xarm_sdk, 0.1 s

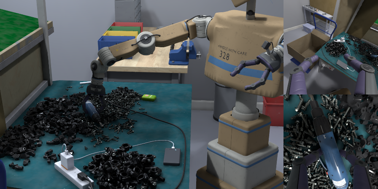R 532 -530 25, 21 -1 -98, 79 -58 18, 40, tips 0 -28 145, 0 29 146. L 423 293 387, 79 -35 -50, -24 -93 27, 70, tips 0 44 146, 0 -42 146. Camera 1567 1194 877, -58 -74 -36, -79 62 -1
right.set_servo_cartesian([531.7, -529.8, 25.5, 169.4, -6.6, 55.0])
right.set_gripper_position(271)
right.move_thumb(0.0, -27.8, 145.3)
right.move_index(0.0, 29.1, 146.3)
left.set_servo_cartesian([423.2, 292.6, 387.2, 151.8, -55.6, 9.3])
left.set_gripper_position(469)
left.move_thumb(0.0, 43.7, 146.1)
left.move_index(0.0, -42.5, 146.3)

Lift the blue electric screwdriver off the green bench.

right.set_servo_cartesian([532.5, -529.8, 27.3, 169.4, -6.6, 54.9])
right.set_gripper_position(170)
right.move_thumb(0.0, 4.0, 132.2)
right.move_index(0.0, -15.4, 124.3)
left.set_servo_cartesian([423.2, 292.5, 387.2, 151.7, -55.6, 9.4])
left.set_gripper_position(471)
left.move_thumb(0.0, 43.7, 145.4)
left.move_index(0.0, -43.2, 146.0)
